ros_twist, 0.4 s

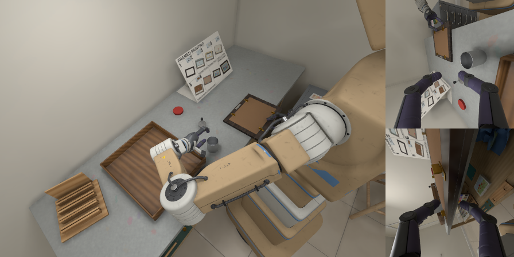R 316 -109 9, 60 75 -28, -32 -10 -94, 40, tips 0 -28 146, 0 28 147. L 357 310 171, 24 -81 -53, -14 51 -85, 33, tips 0 25 146, 0 -24 146. Base. Camera -63 590 872, 55 -29 -78, -54 -84 -7

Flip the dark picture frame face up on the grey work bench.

right_twist: {linear: {x: 0.003, y: 0.003, z: 0.000}, angular: {x: 0.00, y: 0.00, z: 0.00}}
right_gripper: {position: 0.030}
right_thumb: {thumb_x: 0.000, thumb_y: 0.015, thumb_z: 0.000}
right_index: {index_x: 0.000, index_y: -0.012, index_z: 0.000}
left_twist: {linear: {x: 0.000, y: 0.001, z: 0.000}, angular: {x: 0.00, y: 0.00, z: 0.00}}
left_gripper: {position: 0.033}
left_thumb: {thumb_x: 0.000, thumb_y: 0.000, thumb_z: 0.000}
left_index: {index_x: 0.000, index_y: 0.000, index_z: 0.000}
cmd_vel: {linear: {x: 0.000, y: 0.000}, angular: {z: 0.000}}
